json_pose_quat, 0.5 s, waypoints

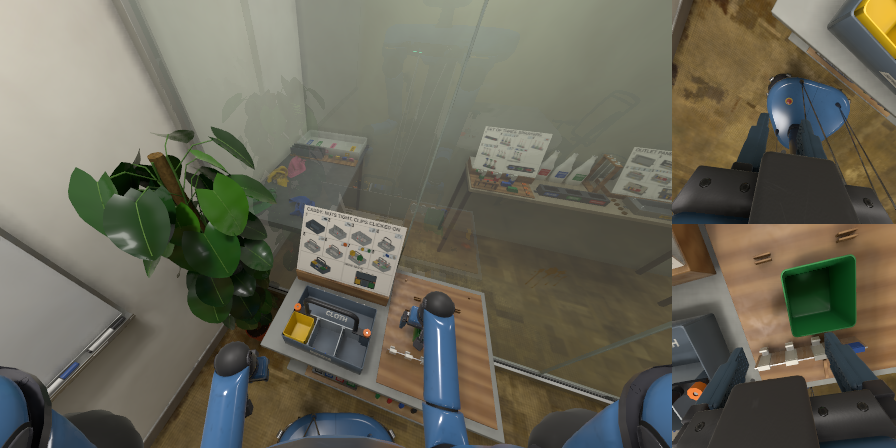R 402 -280 194, 9 -3 -100, -37 -93 -1, 94. L 268 234 190, 5 0 -100, 10 -100 0, 36. Base. Camera 112 0 994, 71 0 -71, 0 -100 0
{"right": {"position": [0.402, -0.280, 0.194], "rotation": [0.005, 0.981, -0.188, 0.046], "gripper": 0.094}, "left": {"position": [0.268, 0.234, 0.190], "rotation": [0.000, 0.999, 0.049, 0.025], "gripper": 0.036}, "base": [0.000, 0.000, 0.000]}

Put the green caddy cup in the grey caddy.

{"right": {"position": [0.420, -0.345, 0.187], "rotation": [0.009, 0.980, -0.192, 0.047]}, "left": {"position": [0.267, 0.234, 0.191]}}
